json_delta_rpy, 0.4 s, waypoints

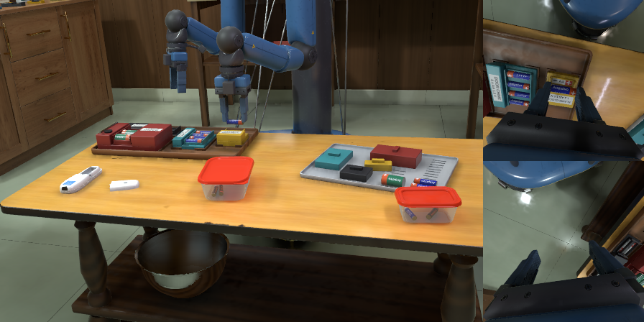R 389 -78 106, 11 5 -99, 12 99 6, 94. L 362 294 77, 1 1 -100, -71 70 0, 48. Base. Camera 1022 1619 505, -42 -83 -36, -88 47 -6

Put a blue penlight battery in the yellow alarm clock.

{"right": {"position": {"x": 0.0, "y": 0.2, "z": 0.0}}, "left": {"position": {"x": 2.9, "y": -3.3, "z": -17.5}, "rotation": {"roll": -0.4, "pitch": 1.1, "yaw": 0.0}, "grip": 0.40}, "base": {"forward": 0.0, "left": -0.1, "turn_left": 0.0}}
